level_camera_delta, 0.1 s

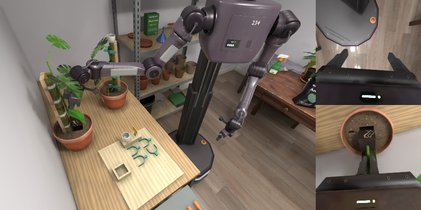R -387 628 602, -38 91 -17, 39 -1 -92, 7. L 573 998 783, 7 96 27, 83 -20 51, 110. Base. Camera 1665, 5 68 73, 100 -8 0

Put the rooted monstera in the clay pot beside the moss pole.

R497514498500500500498 L500500500 B500500500
